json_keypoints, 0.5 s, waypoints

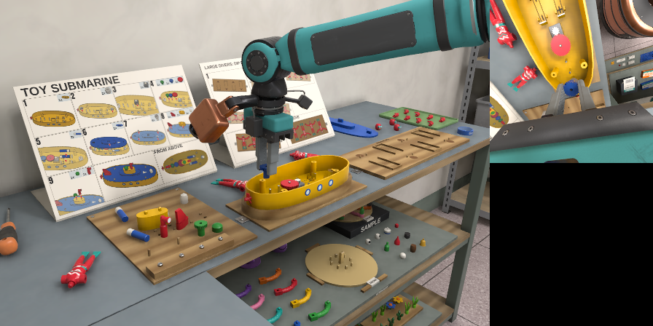R 683 -2 100, 0 1 -100, -92 39 0, 25. Base. Camera 255 755 460, 50 -78 -38, -84 -54 -1
{"arm": {"points": [683.2, -2.6, 219.7, 704.0, -10.6, 99.7, 662.8, 6.8, 99.8]}, "base": [0.0, 0.0, 0.000]}

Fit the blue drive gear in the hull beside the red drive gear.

{"arm": {"points": [671.6, -39.5, 208.1, 681.2, -41.8, 88.1, 662.3, -35.3, 88.1]}, "base": [0.1, -0.4, 0.000]}
